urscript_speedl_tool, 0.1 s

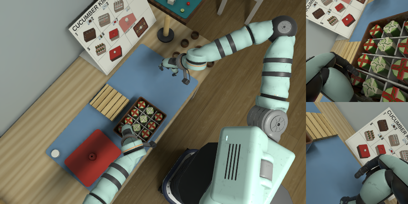R 75 943 453, 0 100 0, -89 0 45, 28, tips 13 11 104, 13 67 105, 6 37 62. L -91 1004 184, -3 100 -3, 40 -2 -92, 35, tips 10 -4 104, 12 -68 105, 5 -37 62. Base. Camera 1105, 1 95 31, 100 -1 0

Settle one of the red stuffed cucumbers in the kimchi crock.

speedl(in_tool([0.000, 0.000, 0.000, 0.00, 0.00, 0.00]), a=5) # right
rq_move(166) # right
set_thumb([0.000, 0.000, 0.000]) # right
set_index([0.000, 0.000, 0.000]) # right
set_middle([0.000, 0.000, 0.000]) # right
speedl(in_tool([-0.011, -0.044, -0.028, 0.05, 0.03, -1.74]), a=5) # left
rq_move(162) # left
set_thumb([0.009, -0.025, 0.005]) # left
set_index([0.000, 0.000, 0.000]) # left
set_middle([0.000, 0.000, 0.000]) # left
set_base([0.000, 0.000, 0.00])
